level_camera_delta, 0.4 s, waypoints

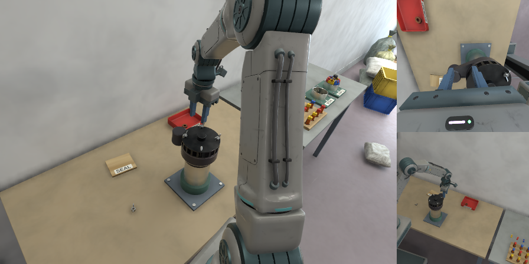R 48 482 645, -1 100 -1, 75 0 -67, 42. Base. Camera 1529, 7 65 76, 100 -10 0

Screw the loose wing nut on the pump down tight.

R494500463501500500501 B500500500
